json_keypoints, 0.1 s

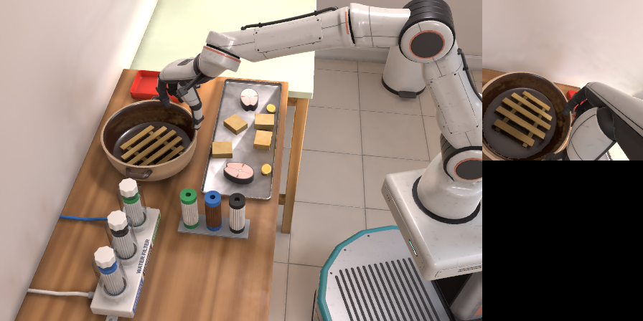R 702 -308 119, 1 -2 -100, 59 -81 2, 61, tips 22 11 177, 22 124 178, 9 62 106, -14 57 94, -30 56 85. Base. Camera 748 704 1048, -14 -65 -74, -98 19 1
{"arm": {"points": [699.9, -305.7, 238.7, 677.9, -275.2, 117.8, 725.5, -340.5, 119.7], "thumb": [21.6, 10.5, 176.7], "index": [21.6, 123.6, 178.1], "middle": [9.1, 61.8, 105.6], "ring": [-14.2, 57.5, 93.5], "little": [-30.0, 55.7, 84.7]}, "base": [0.0, 0.0, 0.000]}

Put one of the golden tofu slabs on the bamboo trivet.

{"arm": {"points": [661.3, -315.7, 237.2, 643.0, -290.5, 116.6, 680.9, -344.9, 117.8], "thumb": [21.7, 21.0, 176.6], "index": [21.6, 112.1, 178.0], "middle": [9.0, 62.3, 105.5], "ring": [-14.2, 57.7, 92.6], "little": [-29.5, 55.8, 84.9]}, "base": [-0.1, -0.1, 0.000]}
